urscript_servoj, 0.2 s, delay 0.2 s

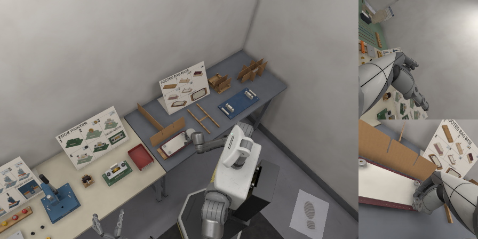R joints -7 33 -38 131 -16 -104 86, 394 -303 46, 0 0 -100, 68 -73 0, 13, tips 16 35 134, 26 64 135, 6 65 135, -11 46 60. L joints -20 56 29 134 64 -18 103, 508 451 488, 57 -81 17, -82 -57 2, 104, tips 9 10 133, 25 -112 135, 7 -113 135, -11 -113 131. Torso joints 806. Base. Camera 146 596 1735, 19 -51 -84, -91 -41 4
servoj([-0.1167, 0.5804, -0.6663, 2.2948, -0.2843, -1.8116, 1.5029]) # right
rq_move(223) # right
set_thumb([0.016, 0.035, 0.134]) # right
set_index([0.026, 0.064, 0.135]) # right
set_middle([0.006, 0.065, 0.135]) # right
set_ring([-0.011, 0.046, 0.060]) # right
servoj([-0.3553, 0.9799, 0.5060, 2.3390, 1.1191, -0.3096, 1.7946]) # left
rq_move(0) # left
set_thumb([0.009, 0.010, 0.133]) # left
set_index([0.025, -0.112, 0.135]) # left
set_middle([0.007, -0.113, 0.135]) # left
set_ring([-0.011, -0.113, 0.131]) # left
set_torso([0.806])
set_base([0.000, 0.000, 0.0000])

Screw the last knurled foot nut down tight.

servoj([-0.1127, 0.6005, -0.6774, 2.3006, -0.2718, -1.8024, 1.5050]) # right
set_thumb([0.016, 0.034, 0.134]) # right
set_index([0.026, 0.065, 0.136]) # right
set_middle([0.006, 0.066, 0.135]) # right
servoj([-0.3551, 0.9797, 0.5051, 2.3388, 1.1188, -0.3091, 1.7941]) # left
set_base([0.000, 0.000, 0.0001])
